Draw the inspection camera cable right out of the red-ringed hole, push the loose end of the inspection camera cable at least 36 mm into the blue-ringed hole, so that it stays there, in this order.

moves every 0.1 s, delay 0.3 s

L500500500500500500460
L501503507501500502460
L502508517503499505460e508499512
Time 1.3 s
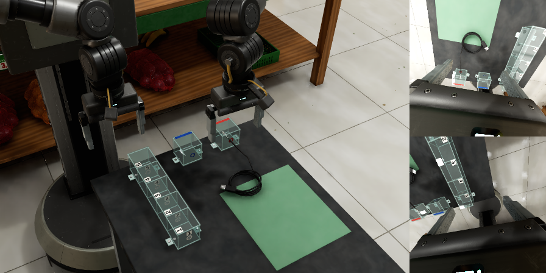C543 R450683448500600500410500457110e394587437 L518683453500600500410500457110e540605509

L503516528505498508500e512498519
L504524534506498511500e513498522
L503531535507498513500e515508521
L502536532508498514500e515519516
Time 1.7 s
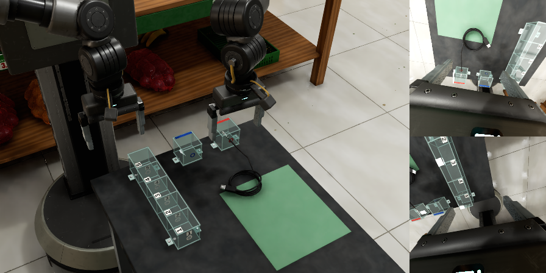C543 R450683448500600500410500457110e394587437 L519685458496600503410497457110e542605511

L501534524507498512460
L501527515505499509460
L501516508503499505465
L500507504
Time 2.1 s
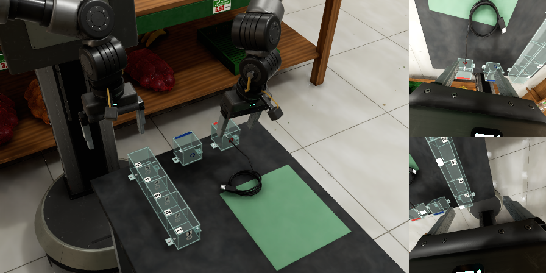C543 R450683448500600500410500457110e394587437 L520698471478597513413486453073e547608519

L499501501500500500500
hold
hold
L500501500
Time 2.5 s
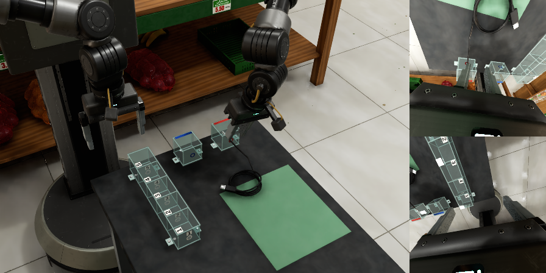C543 R450683448500600500410500457110e394587437 L520704474472595516414483452031e550615520

L502505503
L504512506
L505519509500501500500
L505524511500502500500
L502527511
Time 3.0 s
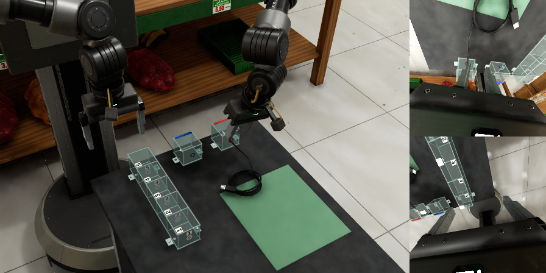C543 R450683448500600500410500457110e394587437 L520705475472595516414483452031e550615520

L500527509500501500500
L497522506
L497516504e500508499
L497509501e499503498
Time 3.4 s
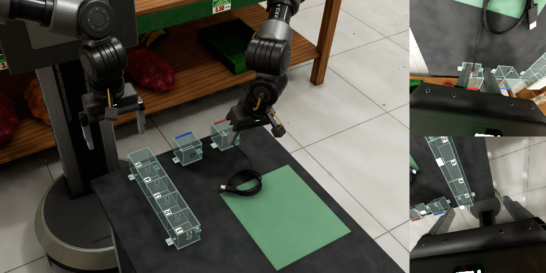C543 R450683448500600500410500457110e394587437 L522714479472595516413483453031e552621522

L498505501e500501499
hold
hold
hold
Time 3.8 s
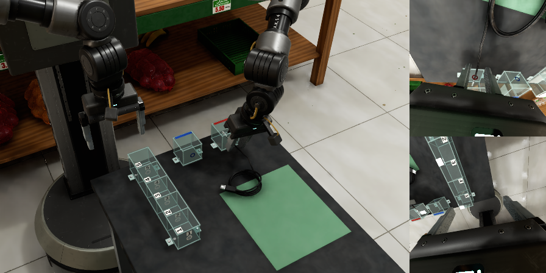C543 R450683448500600500410500457110e394587437 L521721480472595517413483454031e552625522

hold
hold
L500499500500501500469
hold
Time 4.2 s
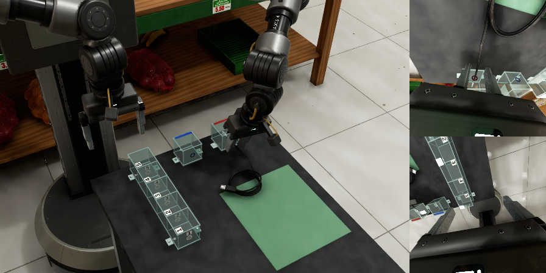C543 R450683448500600500410500457110e394587437 L521722480472595517413483454031e552625522

L500500500
hold
hold
hold
L501499499
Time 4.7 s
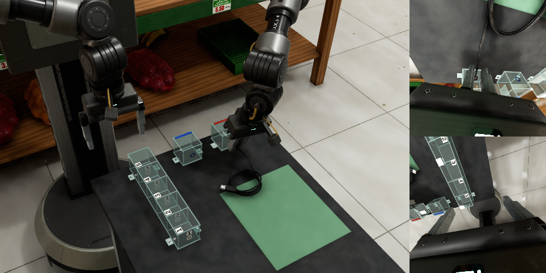C543 R450683448500600500410500457110e394587437 L521721480472595517413483455008e552624521

L503499496
L506499491
L508500485
L511500479
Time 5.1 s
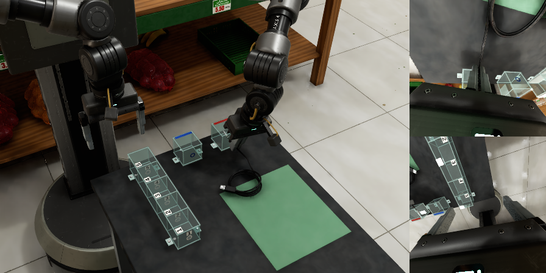C543 R450683448500600500410500457110e394587437 L521721480472595517413483455003e552624521

L513500475
L508499476
L497499479
L485499481
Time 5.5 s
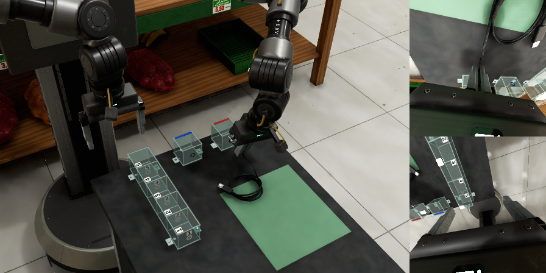C543 R450683448500600500410500457110e394587437 L525721473472595517413482455003e550625517

L474500480500499500500
L468500479e486501480
L466500479e486501480
L467499482e487499482
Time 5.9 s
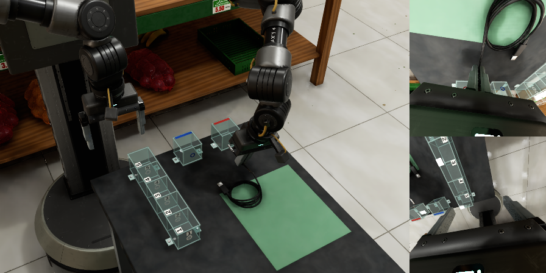C543 R450683448500600500410500457110e394587437 L523721465472595517413483455003e545625509

L469499485
L473499489499499500500
L478500494
L485500499
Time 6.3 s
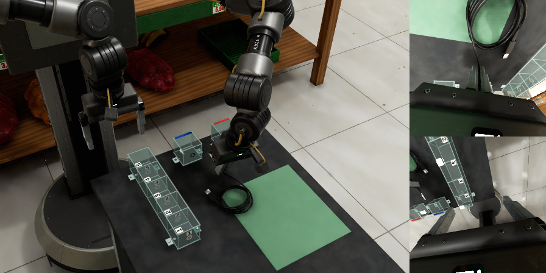C543 R450683448500600500410500457110e394587437 L509721457472595517413483454003e539626501

L492500501
hold
L499500501
hold
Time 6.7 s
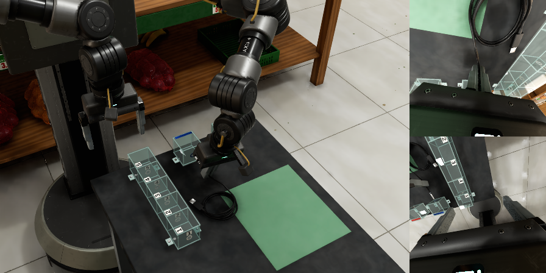C543 R450683448500600500410500457110e394587437 L501721455472595516413482453003e536627498

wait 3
L500499501
L499499502
L498499503
L498500503
L498500504
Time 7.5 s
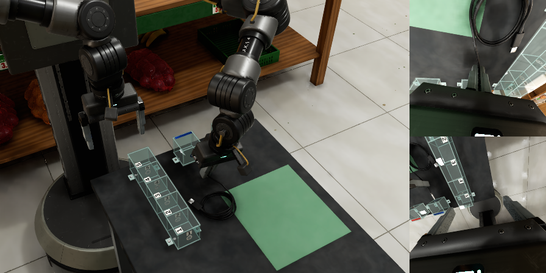C543 R450683448500600500410500457110e394587437 L501721455472595516413482453003e536627498

L498500504
L498500504
L498500503
hold
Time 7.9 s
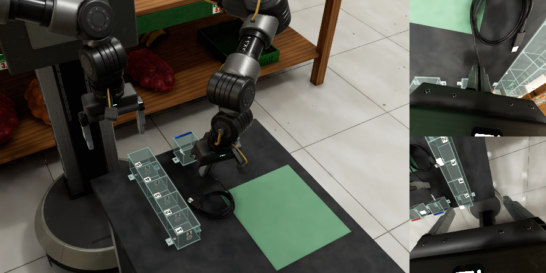C543 R450683448500600500410500457110e394587437 L500721456472595516413482453003e537627499

hold
hold
hold
hold
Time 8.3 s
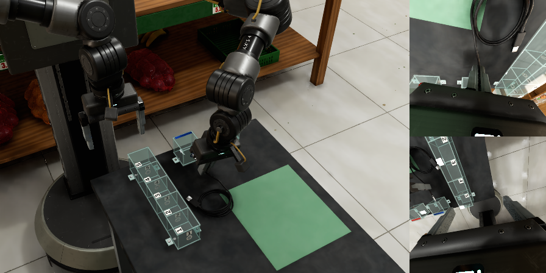C543 R450683448500600500410500457110e394587437 L500721458472595516413482453003e537627500

L497500505
L495500509
L493501514
L492500516
L492500516
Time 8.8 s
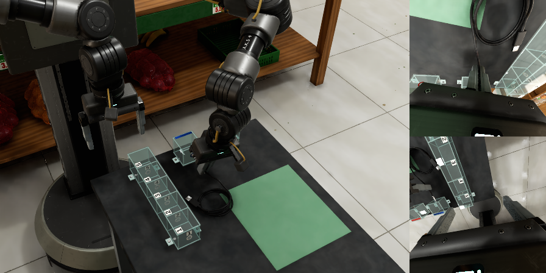C543 R450683448500600500410500457110e394587437 L499721459472595516413482453003e538627500

L493500515
L494501512
L496500508
hold
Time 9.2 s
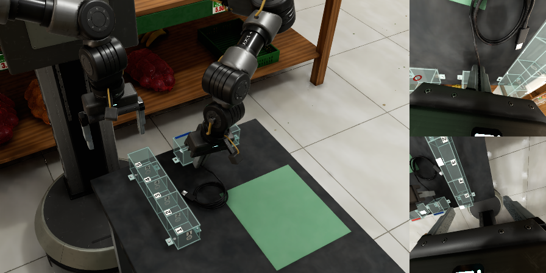C543 R450683448500600500410500457110e394587437 L496721465472595516413482453003e540628503

hold
L500500500
hold
hold
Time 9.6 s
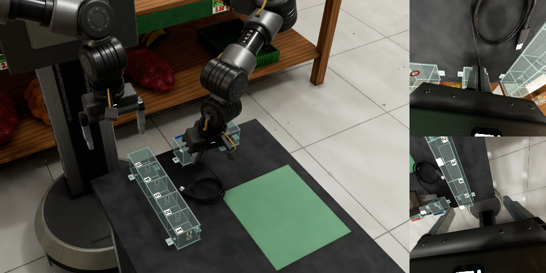C543 R450683448500600500410500457110e394587437 L495721468472595516413482453003e542629505

L500500500500500500528
hold
hold
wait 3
L501496500
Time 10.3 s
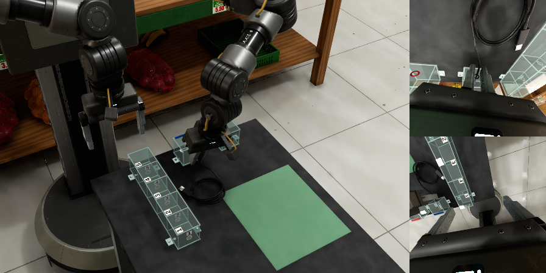C543 R450683448500600500410500457110e394587437 L495721468472595516413482453020e542629505

L503488498e498489500
L506479495
L509472493
L511469492
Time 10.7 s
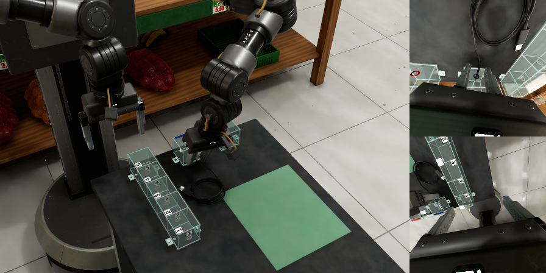C543 R450683448500600500410500457110e394587437 L495721468472595516413482453031e542628505

L511468492
L509471492
L507478494
L504487497
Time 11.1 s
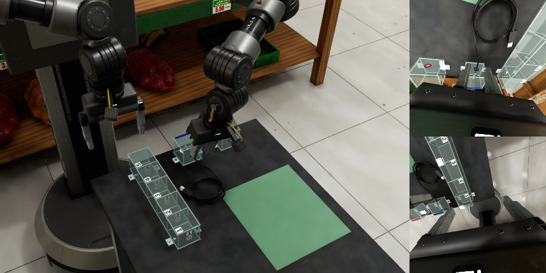C543 R450683448500600500410500457110e394587437 L498711465472595516413482453031e542621506

hold
hold
L500500500
hold
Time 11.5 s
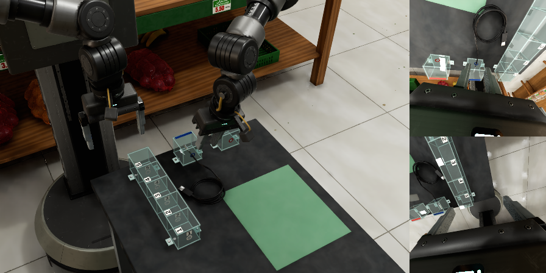C543 R450683448500600500410500457110e394587437 L501701463472595516413482453031e542615507

hold
hold
hold
hold
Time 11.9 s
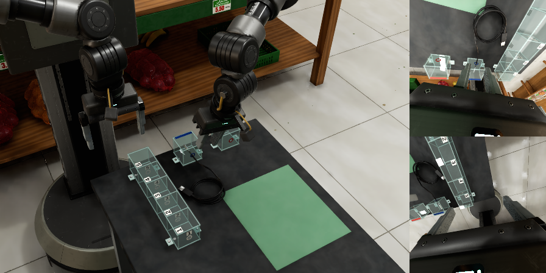C543 R450683448500600500410500457110e394587437 L502701463472595516413482453031e541615507

hold
hold
hold
hold
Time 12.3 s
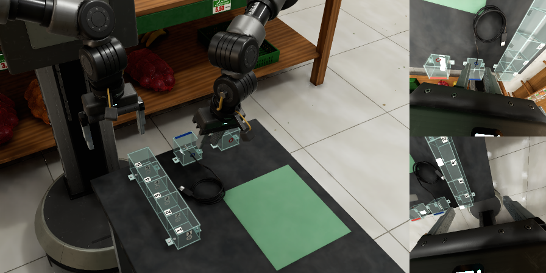C543 R450683448500600500410500457110e394587437 L502701463472595516413482453031e541615507

done
